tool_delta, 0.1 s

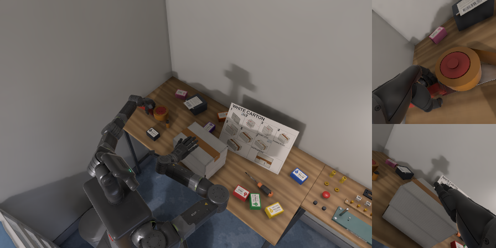R -54 1258 789, 24 92 31, 56 -40 73, 30, tips 55 104 75, 27 144 97, 4 153 102, -18 144 98, -40 124 84. L -305 1446 1280, 0 100 0, -49 0 -87, 45, tips 14 -16 124, 22 -76 125, 4 -76 126, -12 -77 121, -28 -79 109. Base. Camera 2273, -3 78 62, 100 3 0

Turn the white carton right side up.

R500500500500500500499i500499501m500500500r500499501l500500500 L500500484500500500501t500500500i500500500m500500500r500500500l501500500 B500500500
